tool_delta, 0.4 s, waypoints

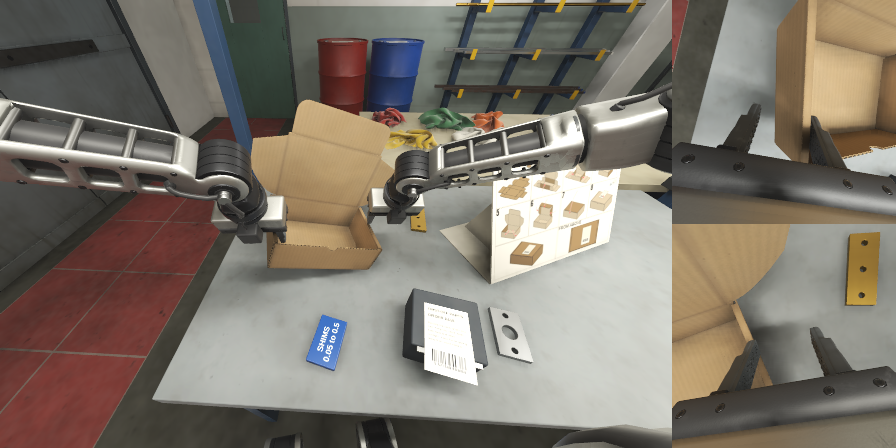R 123 390 426, -4 90 43, 100 3 3, 62. L -144 342 317, -3 94 34, 100 1 5, 54. Base. Head -8 44. Camera 478, 0 69 72, 100 0 0

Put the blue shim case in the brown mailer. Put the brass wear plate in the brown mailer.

R549616540485499525512 L397569471495477524522 B500500500 E500500
